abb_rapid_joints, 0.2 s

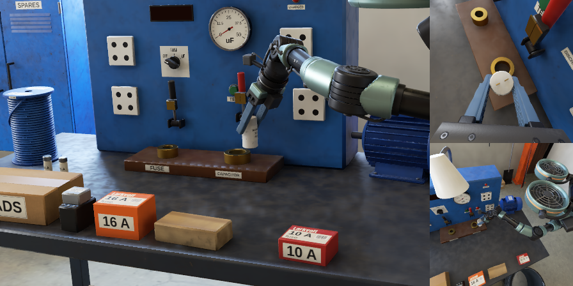R joints 34 101 87 65 98 66 -30, 310 -620 130, 18 -54 -82, -95 -31 0, 36. Torso joints 431. Camera 969 866 541, -34 -90 -27, -93 37 -5
MoveAbsJ [34.0,100.8,87.4,64.9,98.2,66.2,-30.4], vmax, fine, tool0;
g_MoveTo 36.3;
Set_torso [431.0];

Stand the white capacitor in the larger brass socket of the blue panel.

MoveAbsJ [37.7,100.2,87.6,58.3,97.8,65.8,-27.2], vmax, fine, tool0;
g_MoveTo 0.0;
